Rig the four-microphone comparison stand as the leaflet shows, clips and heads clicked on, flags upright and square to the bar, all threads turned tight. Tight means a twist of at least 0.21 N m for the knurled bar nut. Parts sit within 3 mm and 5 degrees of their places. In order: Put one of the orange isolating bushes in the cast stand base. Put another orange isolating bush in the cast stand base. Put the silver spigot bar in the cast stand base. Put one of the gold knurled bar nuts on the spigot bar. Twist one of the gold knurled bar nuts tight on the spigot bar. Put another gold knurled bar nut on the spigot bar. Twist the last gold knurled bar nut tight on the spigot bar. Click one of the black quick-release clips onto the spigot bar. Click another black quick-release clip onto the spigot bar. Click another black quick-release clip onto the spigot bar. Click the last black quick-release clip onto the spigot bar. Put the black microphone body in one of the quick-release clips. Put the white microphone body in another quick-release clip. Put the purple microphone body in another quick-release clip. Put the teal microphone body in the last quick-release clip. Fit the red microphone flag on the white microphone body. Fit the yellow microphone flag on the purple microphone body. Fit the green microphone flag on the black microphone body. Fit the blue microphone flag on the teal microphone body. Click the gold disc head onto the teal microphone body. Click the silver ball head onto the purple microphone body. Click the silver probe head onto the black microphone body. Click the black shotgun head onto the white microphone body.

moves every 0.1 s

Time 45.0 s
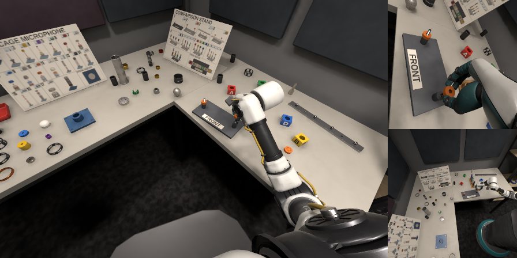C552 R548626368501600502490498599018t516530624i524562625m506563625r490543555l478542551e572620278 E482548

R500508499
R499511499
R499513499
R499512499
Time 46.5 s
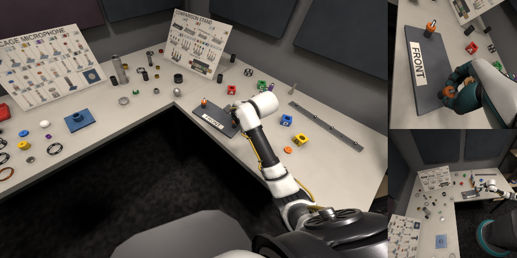C552 R548634368501600502490498599022t516527625i524563625m506564625r490543555l478542551e571622275 E482548

Rt500491500i500512500m500511500r500499502l500499501
Rt500487500i500515500m500514500r500496504l501498505
Rt500491500i500511500m500510500r500499505l500499504
Rr500499503l501498504
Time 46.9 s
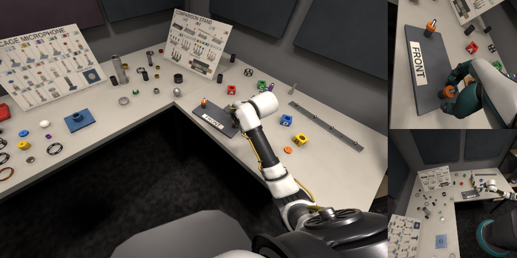C552 R548634368501600502490498599046t515516625i524577625m506577625r490541560l478540555e571622274 E482548

Rr500501505l500499504
Rl501499504
Rt500501500l500501503
Rr500500502l501500502
R499491499l500500501
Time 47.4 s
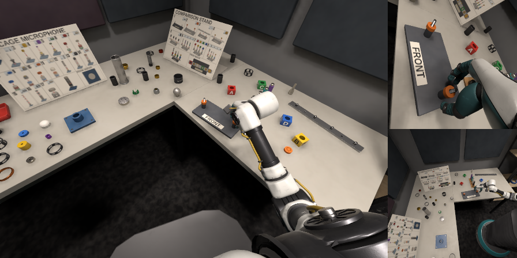C552 R548634368501600502490498599047t516516625i524578625m506578625r490541564l479539559e571622274 E482548

R499479499r500499501
R499467500r500499501
R499460500
R505456501500501500500
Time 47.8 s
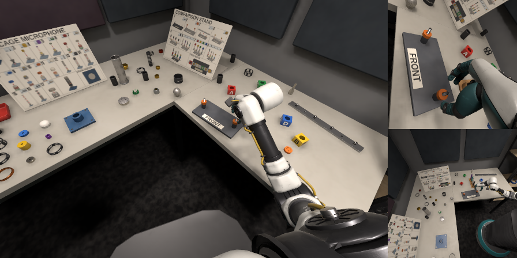C552 R548625368501600502490498599046t516517625i524578625m506578625r490540566l478539560e572620279 E482548

R517454505500504500500
R532460510500508500500
R547472515500511500500
R555486518500513500500
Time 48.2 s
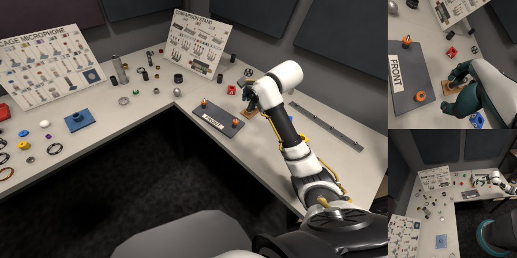C552 R559611371502600502499498600046t516517625i524578625m506578625r490540566l478539560e586608285 E482548

R558493520500514500500
R557497520500515500500
R558497520500515500500
R559498518500515500500
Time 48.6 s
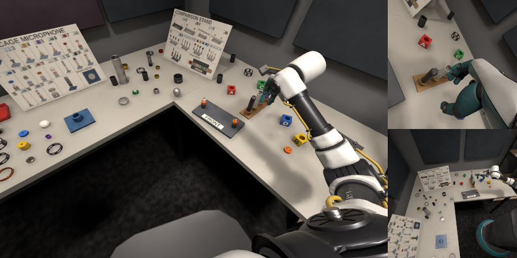C552 R581609379501600501518499598046t516517625i524578625m506578625r490540566l478539560e598595285 E482548

R560497516501515500500
R561498513501516500500
R561498509501517500500
R562498505500518500500
